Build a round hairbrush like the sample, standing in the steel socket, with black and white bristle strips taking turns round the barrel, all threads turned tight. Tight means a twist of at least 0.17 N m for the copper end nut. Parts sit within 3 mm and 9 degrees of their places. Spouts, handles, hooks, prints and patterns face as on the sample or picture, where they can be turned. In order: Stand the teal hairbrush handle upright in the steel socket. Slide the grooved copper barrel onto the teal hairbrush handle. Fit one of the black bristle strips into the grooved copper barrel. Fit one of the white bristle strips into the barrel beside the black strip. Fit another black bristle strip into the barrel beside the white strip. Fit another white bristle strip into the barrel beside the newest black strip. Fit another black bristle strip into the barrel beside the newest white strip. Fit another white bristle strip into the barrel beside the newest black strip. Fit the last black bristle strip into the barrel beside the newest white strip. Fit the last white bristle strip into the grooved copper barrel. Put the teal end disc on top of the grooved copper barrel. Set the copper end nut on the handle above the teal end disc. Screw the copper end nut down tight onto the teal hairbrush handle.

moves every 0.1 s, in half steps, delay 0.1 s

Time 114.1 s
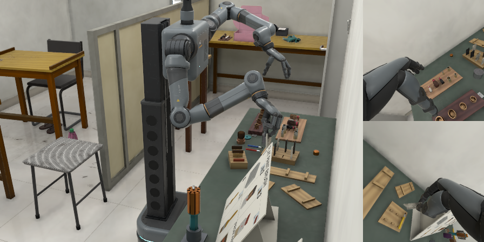C522 R583658606476592469574496433000t523540623i524555622m506544575r487540567e500658651 L625642752492599486411499546096t517513622i529394623m506393625r482393621e571574849

R438474414500518500500
R440474417499518502500
R440474417499520502500
R439474419500520500500
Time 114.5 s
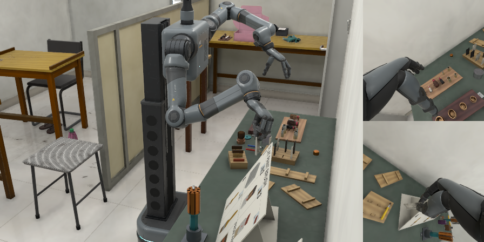C522 R571653589473592472565497424000t523540623i524555622m506544575r487540567e498656648 L625642752492599486411499546096t517513622i529394623m506393625r482393621e571574849

R437472418500520500500
R437472418499520502500e493478467
R438472416499520502500e495474463
R437470418500520500500e498474466
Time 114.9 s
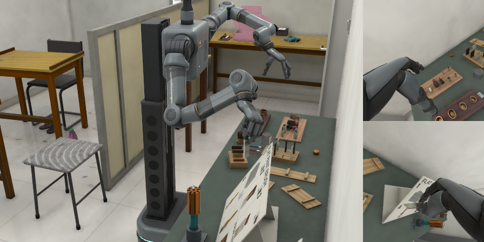C522 R557647571468592478553497415000t523540623i524555622m506544575r487540567e497652642 L625642752492599486411499546096t517513622i529394623m506393625r482393621e571574849

R437470418500520500500e498472466
R437472420499520502500
R437472420499520502500
R437472420499520502500
